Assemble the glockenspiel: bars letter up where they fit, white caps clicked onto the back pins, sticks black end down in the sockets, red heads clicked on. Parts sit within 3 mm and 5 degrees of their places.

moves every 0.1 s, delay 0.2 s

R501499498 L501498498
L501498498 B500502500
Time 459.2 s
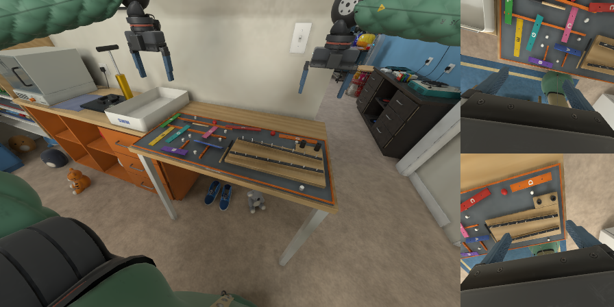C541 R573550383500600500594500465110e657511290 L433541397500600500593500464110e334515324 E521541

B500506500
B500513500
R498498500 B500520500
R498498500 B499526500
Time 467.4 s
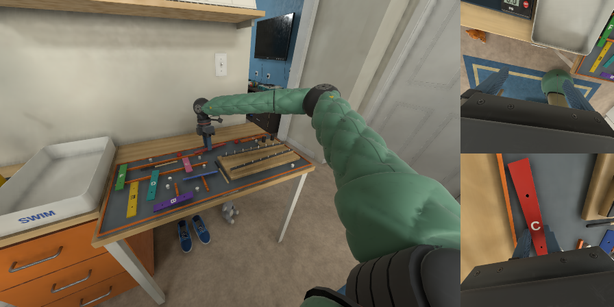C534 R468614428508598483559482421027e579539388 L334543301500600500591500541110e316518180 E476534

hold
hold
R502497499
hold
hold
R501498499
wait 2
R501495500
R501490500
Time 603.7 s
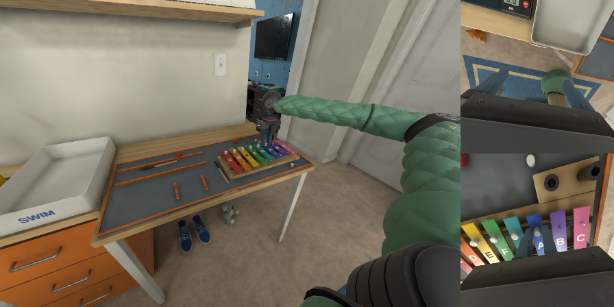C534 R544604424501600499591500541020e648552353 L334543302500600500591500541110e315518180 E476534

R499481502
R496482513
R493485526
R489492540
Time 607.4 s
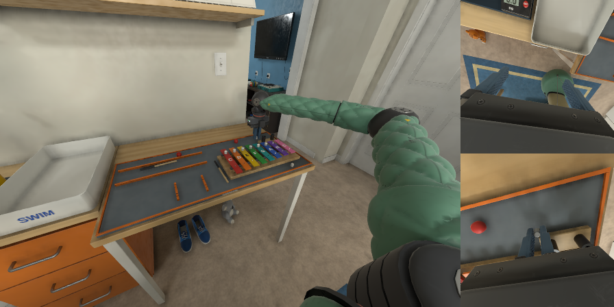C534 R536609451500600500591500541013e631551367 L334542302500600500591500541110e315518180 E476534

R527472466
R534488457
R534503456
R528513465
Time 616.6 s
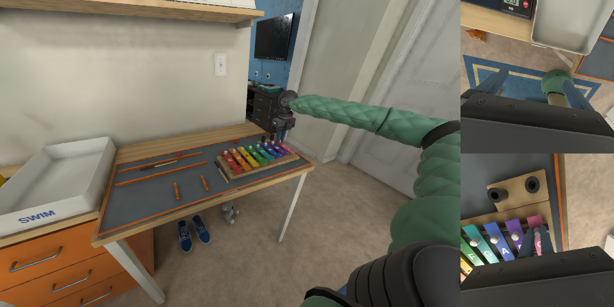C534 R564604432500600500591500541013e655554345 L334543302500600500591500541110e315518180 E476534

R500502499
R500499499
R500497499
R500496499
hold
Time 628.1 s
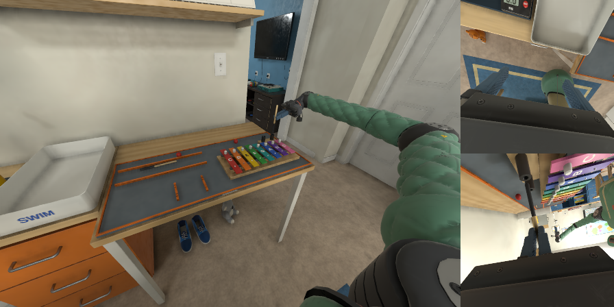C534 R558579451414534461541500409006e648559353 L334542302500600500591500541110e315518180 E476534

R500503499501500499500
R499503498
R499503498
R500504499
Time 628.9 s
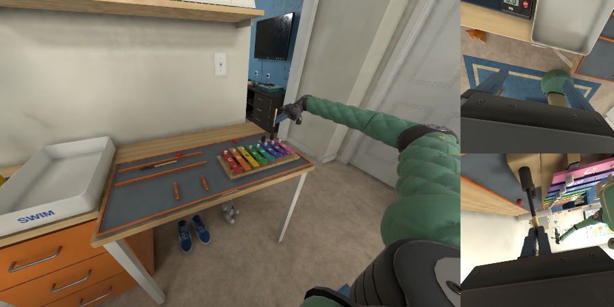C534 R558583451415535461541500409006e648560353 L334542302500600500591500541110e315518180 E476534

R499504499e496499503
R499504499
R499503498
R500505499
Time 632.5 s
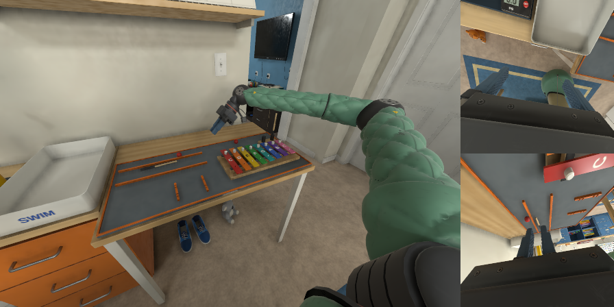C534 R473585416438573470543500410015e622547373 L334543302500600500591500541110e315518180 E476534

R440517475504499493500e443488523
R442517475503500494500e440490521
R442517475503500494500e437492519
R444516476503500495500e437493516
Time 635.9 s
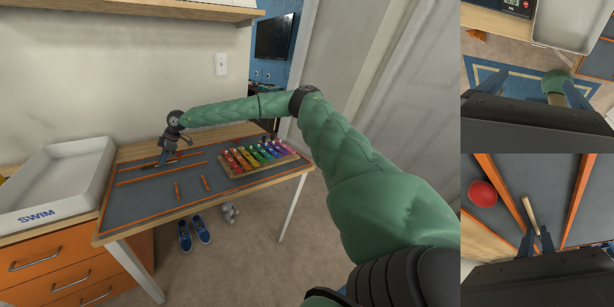C534 R418612393455587478544500410015e566540390 L334543301500600500591500541110e316518180 E476534

hold
R501499500
R501499500501500500484
hold
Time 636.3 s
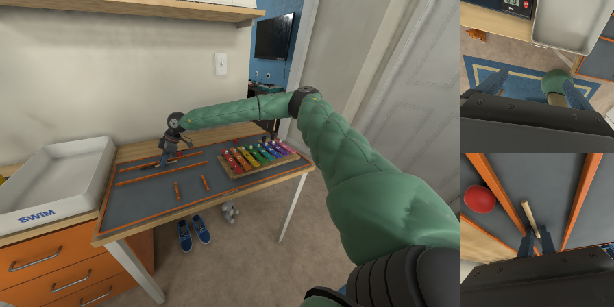C534 R418614393455587478544500410015e566541390 L334543301500600500591500541110e316518180 E476534

R501498499500500500500
hold
hold
hold
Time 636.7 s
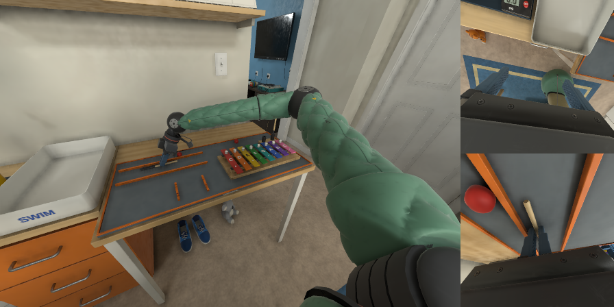C534 R418614393455587478544500410006e566541391 L334543301500600500591500541110e316518180 E476534

R501491500
R503482500e498492499
R515476504502497497500
R530474509504494493500
R548475515506491489500
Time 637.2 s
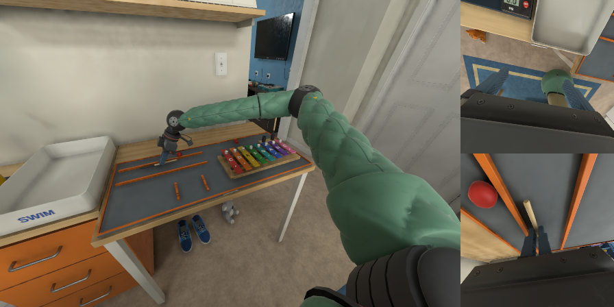C534 R418610393455587478544500410006e566539390 L334543301500600500591500541110e316518180 E476534

R560478519508488486500e521478493
R566479522510486484500e521474491
R567480523512485482500
R567480524515484482500
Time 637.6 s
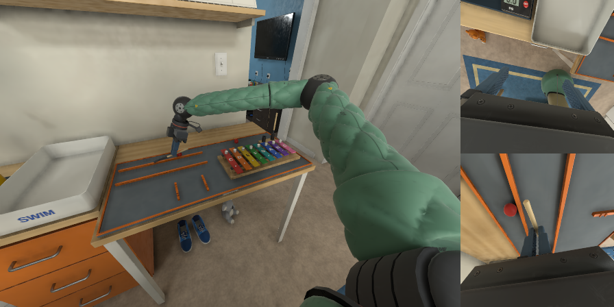C534 R436601399470594481554501416006e576530387 L334543301500600500591500541110e316518180 E476534

R569479526517483481500e522474487
R569478526518482482500e523476486
R569477526519482483500e528478484
R568477527521482484500e533482482
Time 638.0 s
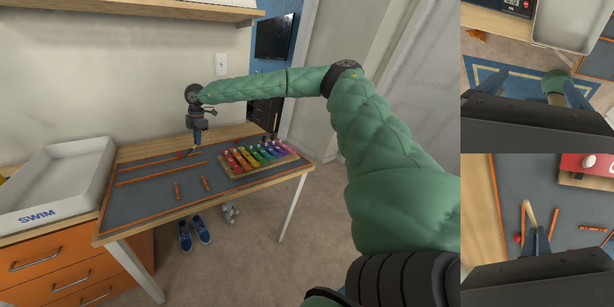C534 R463593409496600497572501431006e587519382 L334543301500600500591500541110e316518180 E476534

R566477527522482485500e538486480
R566476528523481487500e544494478
R565475528524481489500e551501475
R565475527524482490500e555509472
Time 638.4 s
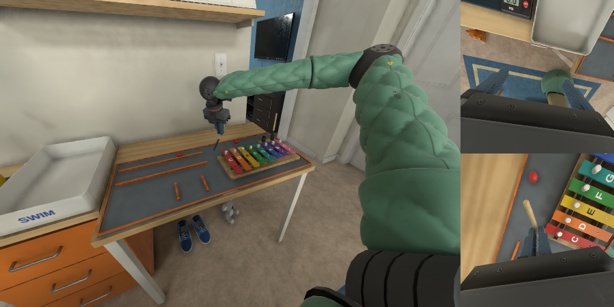C534 R490584420514595528588501452006e603511374 L334543302500600500591500541110e316518180 E476534

R562476526523483492500e557516469
R562477527522484494500e561526466
R561481525521485496500e560534463
R562490524520486498500e560545460
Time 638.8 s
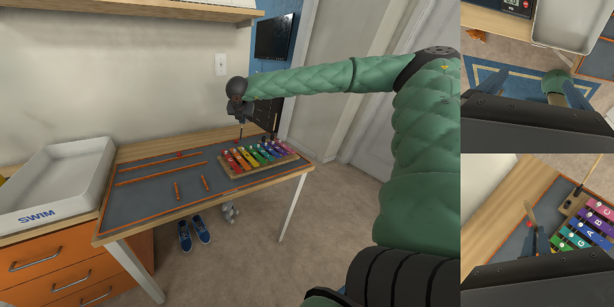C534 R516574432514578561597500477006e628514361 L334543302500600500591500541110e316518180 E476534

R556503522518487499500e552550462
R538516515514491499500e534546475
R520524508510494500500e520538486
R507518503505496500500e508522495
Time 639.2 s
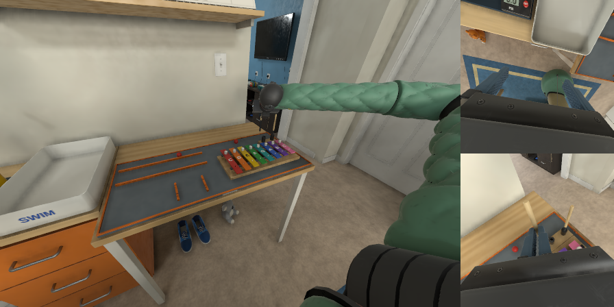C534 R540570442502558582600500497006e653532344 L334543302500600500591500541110e315518180 E476534

hold
hold
hold
R501499499
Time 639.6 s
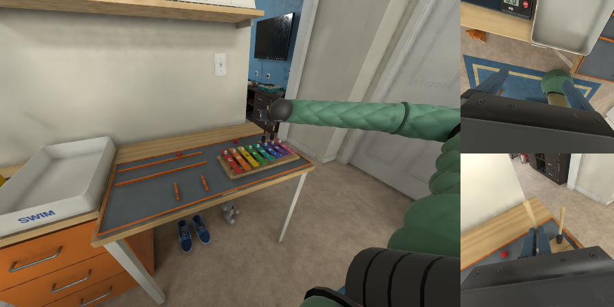C534 R545577445497550587600500504006e659543339 L334543302500600500591500541110e315518180 E476534

hold
hold
R500499499
R500499499
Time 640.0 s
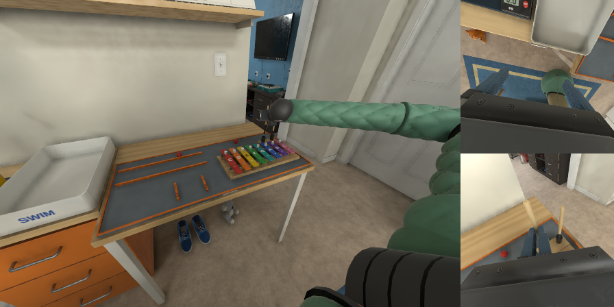C534 R545577445497550586600500503006e659543339 L334543302500600500591500541110e315518180 E476534

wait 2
R500499499
R500501500
R500503500
R500504500
R501504499
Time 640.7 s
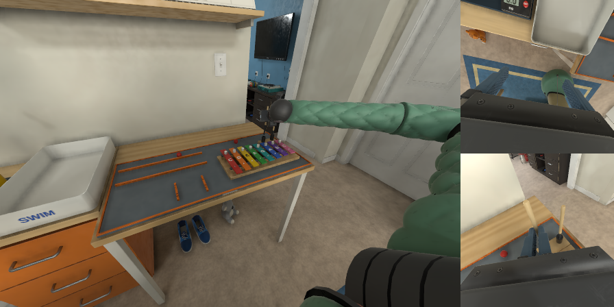C534 R545578445497550586600500503006e659543340 L334543302500600500591500541110e315518180 E476534

R501504499
R501504499
R500504499
R500504499
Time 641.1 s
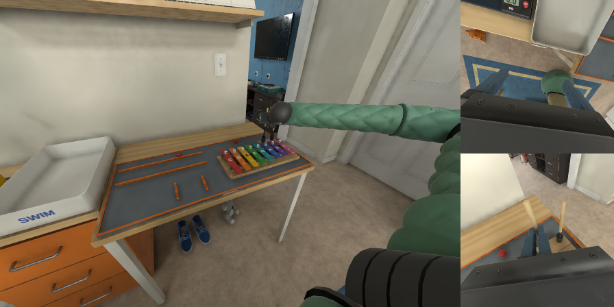C534 R545581445497550586600500503006e659543340 L334543302500600500591500541110e315518180 E476534

R500504499
R501504499
R501504499
R501505499
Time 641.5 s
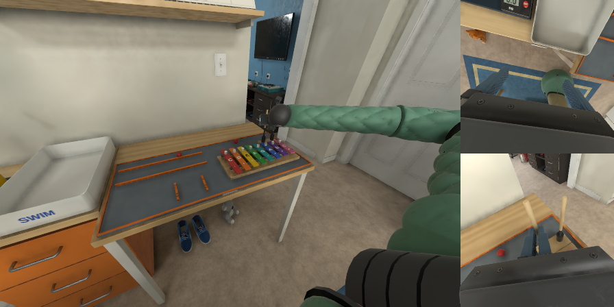C534 R545583445497550586600500503006e658544340 L334543302500600500591500541110e315518180 E476534

R500505499
R500504499
R500504499
R501504499
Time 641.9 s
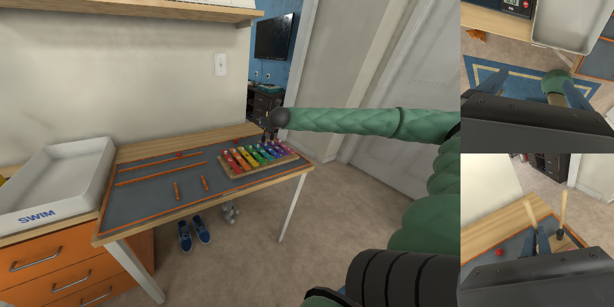C534 R545585445497550586600500503006e658544340 L334543302500600500591500541110e315518180 E476534

R501504499
R500504499
R500504499
R500503499
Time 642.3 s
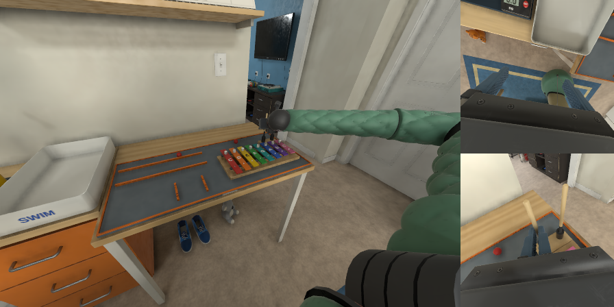C534 R545588445497550586600500503006e658545340 L334543302500600500591500541110e315518180 E476534

hold
hold
R501500500500500500519
hold
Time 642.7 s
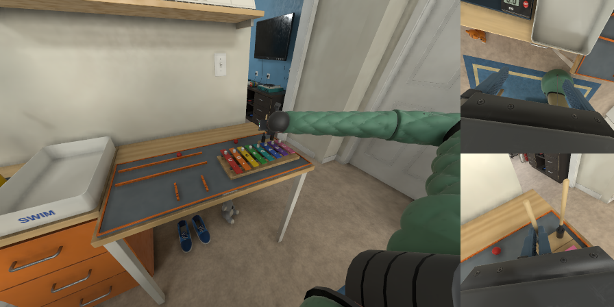C534 R545589445497550587600500503006e658545341 L334543302500600500591500541110e315518181 E476534

hold
R500498499
R500492495500500500511
R500482489
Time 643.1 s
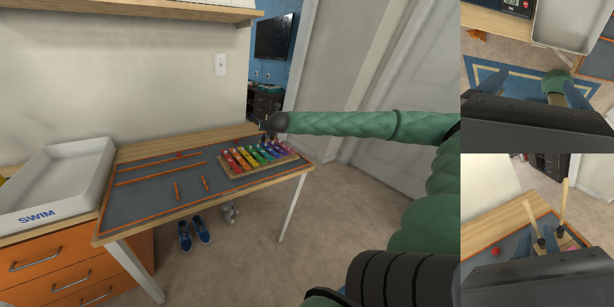C534 R545589445497550587600500503025e658545341 L334543302500600500591500541110e315518180 E476534

R501469482
R501458476
R494461479496499500500
R481477491490496500500
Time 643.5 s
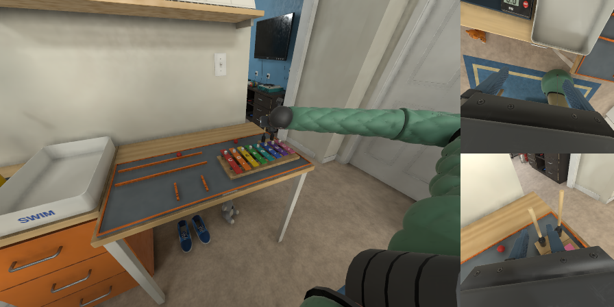C534 R545581440497550587600500503036e660546338 L334543302500600500591500541110e315518180 E476534

R469499503482493499500
R463519510476491497500
R462530512473490496500e460471538
R464532511471490496500e455471539
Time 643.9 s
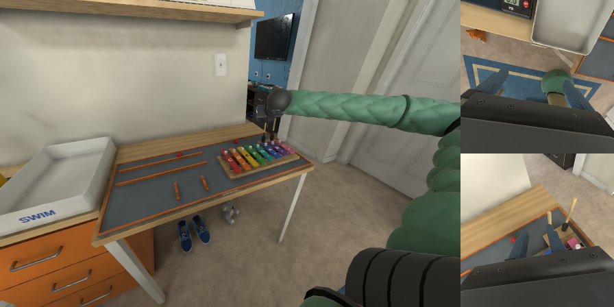C534 R536575438492565576599500510036e657540342 L334543302500600500591500541110e315518181 E476534

R468529509472490495500
R467529508471489493500
R467530509472489492500
R467531510474490492500
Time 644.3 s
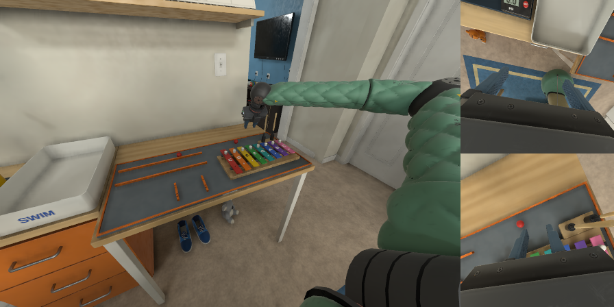C534 R521589442490590542597499525036e640530356 L334543302500600500591500541110e315518180 E476534

R471530509477491492500
R478527506483493494500
R488518503490496496500e467504518
hold
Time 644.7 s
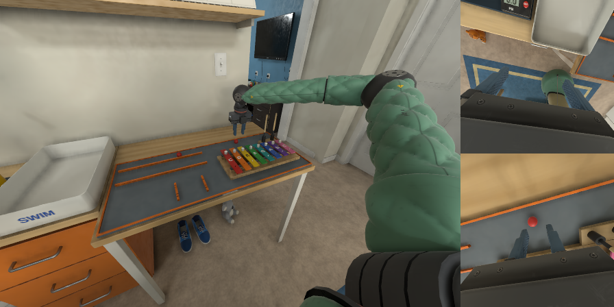C534 R508602446498600506592500539036e617527372 L334543302500600500591500541110e316518180 E476534

hold
R502499499
R501500500
R501505500
